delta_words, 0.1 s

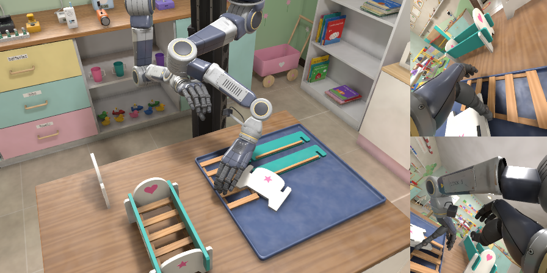R -7 615 849, 30 49 -82, 26 -87 -42, 34, tips 15 22 124, 21 71 125, 4 71 125, -12 72 121, -27 74 110. L 70 783 728, -7 99 -9, 61 12 79, 96, tips 15 16 121, 21 -108 123, 4 -110 124, -13 -109 120, -28 -104 102. Base. Camera 1609, -1 64 77, 100 1 0

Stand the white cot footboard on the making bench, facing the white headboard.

R right 0 tipaway 0 open 1t500500500m500500500r500500500l500500500 L right 1 down 6 near 1 tipaway 0t500500500i500500501m500500500r500499500l500499499
